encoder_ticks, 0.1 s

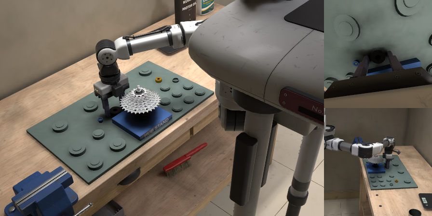R joints 50 94 -94 106 93 -84 61, 730 29 28, 0 1 -100, -8 -100 -1, 53. Torso joints 661. Base. Camera -149 628 840, 57 -54 -62, -71 -70 -6
2613,3115,974,3250,3105,1091,2736,53,661,0,0,2048

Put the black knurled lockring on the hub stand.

2613,3114,974,3250,3104,1091,2736,21,661,0,0,2048
